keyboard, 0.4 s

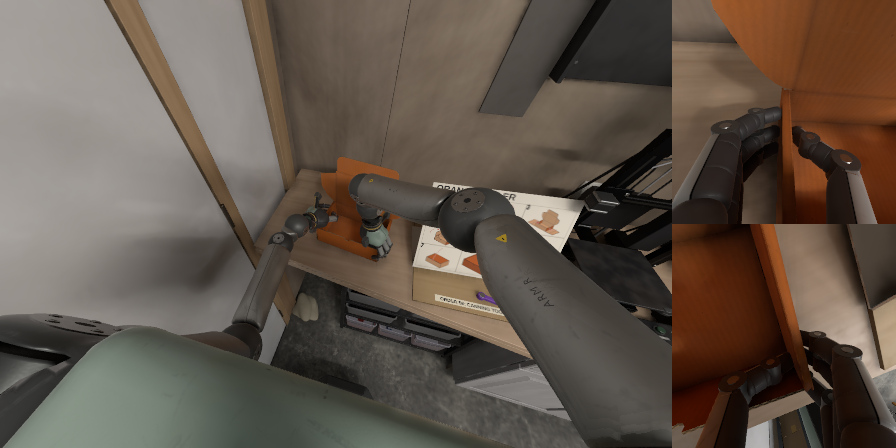R 142 678 446, 20 98 -2, 80 -17 -58, 1, tips 0 3 136, 23 18 147, 0 22 146, -23 4 142. L -26 666 624, 42 53 74, 88 -5 -46, 8, tips 0 15 143, 23 -11 146, 0 -11 145, -23 -11 144. Base. Camera 719, 0 76 65, 100 0 0

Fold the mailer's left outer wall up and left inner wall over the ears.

R> r1 s1 x1 L> f14 s2 x8
